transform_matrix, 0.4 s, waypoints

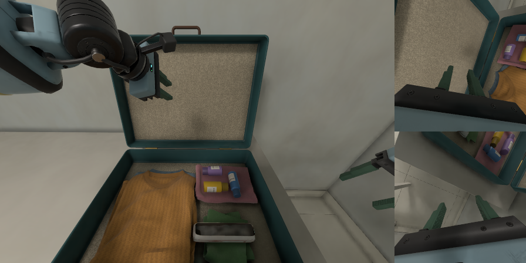R 394 -414 215, 24 30 -92, 71 59 37, 70. L 596 88 402, 72 -31 -62, -67 -8 -74, 33. Base. Head 0 34. Camera 205 0 521, 83 0 -56, 0 -100 0
right matrix: -0.659 0.713 0.239 0.394 0.749 0.593 0.296 -0.414 0.069 0.374 -0.925 0.215; gripper: 0.070
left matrix: -0.181 -0.669 0.721 0.596 -0.947 -0.079 -0.311 0.088 0.265 -0.739 -0.619 0.402; gripper: 0.033
base: 0.000 0.000 0.000
head: 0.000 0.600

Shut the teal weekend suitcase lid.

right matrix: -0.659 0.714 0.239 0.395 0.749 0.593 0.295 -0.414 0.069 0.374 -0.925 0.215
left matrix: -0.232 -0.480 0.846 0.642 -0.955 -0.052 -0.291 0.083 0.184 -0.876 -0.446 0.493; gripper: 0.029
